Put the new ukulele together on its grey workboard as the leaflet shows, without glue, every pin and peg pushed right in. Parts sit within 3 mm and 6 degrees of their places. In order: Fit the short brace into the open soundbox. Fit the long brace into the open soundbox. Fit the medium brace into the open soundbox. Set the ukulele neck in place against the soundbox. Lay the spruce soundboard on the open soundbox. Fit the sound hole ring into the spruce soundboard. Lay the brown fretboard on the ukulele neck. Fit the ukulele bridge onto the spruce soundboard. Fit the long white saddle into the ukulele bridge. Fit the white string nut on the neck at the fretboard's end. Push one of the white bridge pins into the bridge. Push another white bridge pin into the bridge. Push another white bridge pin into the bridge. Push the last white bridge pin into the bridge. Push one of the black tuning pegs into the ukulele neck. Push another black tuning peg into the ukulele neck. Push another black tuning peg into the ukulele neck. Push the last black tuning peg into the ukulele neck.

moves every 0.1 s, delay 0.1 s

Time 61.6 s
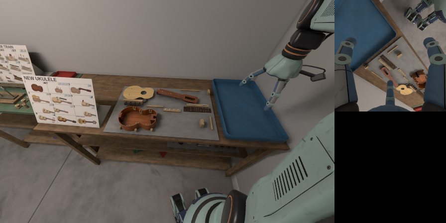C550 R595583343500600500403500476142t500418647i571541647m429541647e552510268

hold
B502500495
B505500482
B510500465
B515499450
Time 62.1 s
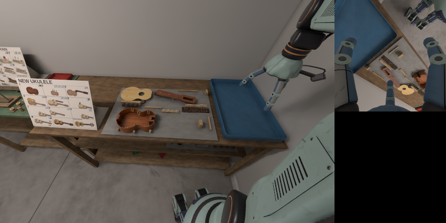C550 R595583343500600500403500476142t500418647i571541647m429541647e552510268

B518499441
B519499435
B519499436
B517499443
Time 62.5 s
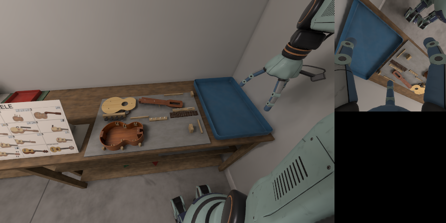C550 R595583343500600500403500476142t500418647i571541647m429541647e552510268

B513500455
B509500470
B504500487
hold
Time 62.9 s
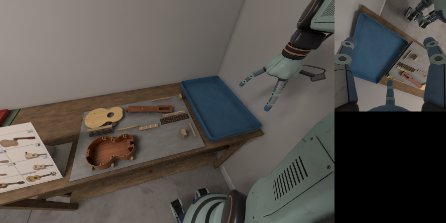C550 R595583343500600499403500476142t500418647i571541647m429541647e552510267

hold
hold
hold
hold
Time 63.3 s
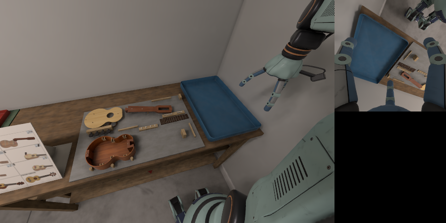C550 R595583343500600500403500476142t500418647i571541647m429541647e552510268

hold
hold
R499502500t500511500i491495500m509495500
R497504500t500512500i490494500m510494500
R495505501t500510499i491495499m509495499
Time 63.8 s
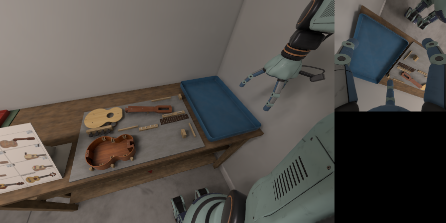C550 R595584343500600499403500476130t500427647i563536647m437536647e552510268

R494507501t500507499i491495499m509495499
R493510501t500506500i490495500m510494500
R491512501t500506500i489494500m511494500
R489513501t500506500i489494500m511494500
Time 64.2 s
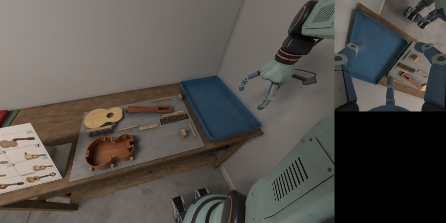C550 R592588344500600499403500476107t500436647i552530647m448530647e552510267

R488515501t500507500i490494500m510494500
R487517501t500508500i490494500m510494500
R485518502t500508500i490494500m510494500
R484519502t500509500i490494500m510494500
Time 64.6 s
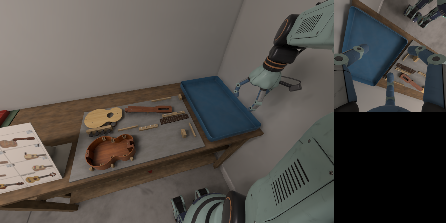C550 R586596344500600499403500476081t500445646i539523647m461523647e551510267

R484520502t500509500i490494500m510494500
R485520501t500511500i490494500m510494500
R485520501t500512500i490494500m511494500
R485519502t500512500i490494500m511494500
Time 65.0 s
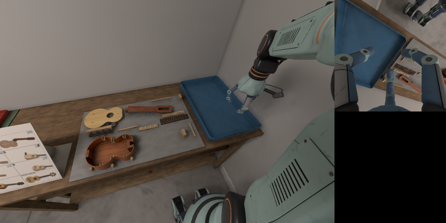C550 R579604345500600499403500476058t500456647i529517647m471517647e550510268

R485519502t500512500i491495500m509495500
R485519501t500512500i495497500m505497500
R485519502501501500500t500512500i496498500m503498500
R484520502t500502499i495497498m505497498
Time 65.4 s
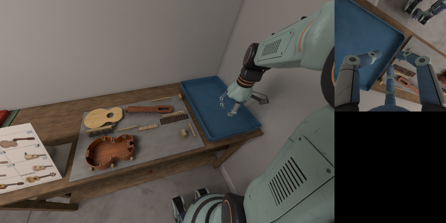C550 R573612346500600499403500476033t500472647i520511647m481511647e550510270

R484519501t500507497i487492494m513493494
R485519501500500501500t500503499i497498499m503498499
R485520501t500509498i493496497m507496497
R485520502t500512496i490494494m510494494
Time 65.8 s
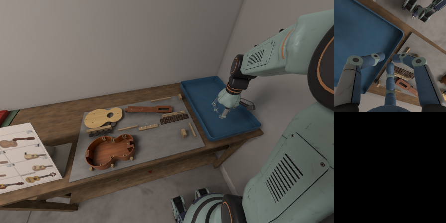C550 R565622346500600500403500476015t500480645i512507644m489507644e550512274

R484520502t500498501i504502502m496502502
R484519502t500495503i510506505m490506505
R485519502m489507505
R485520501
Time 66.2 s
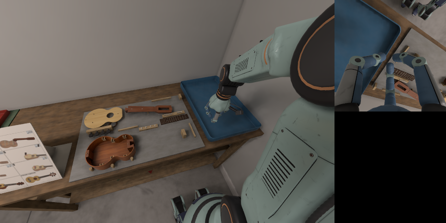C550 R559630347500600500403500476020t500480646i515508645m486508645e549513278

R484519501
R484519502
R484519502
R485520502
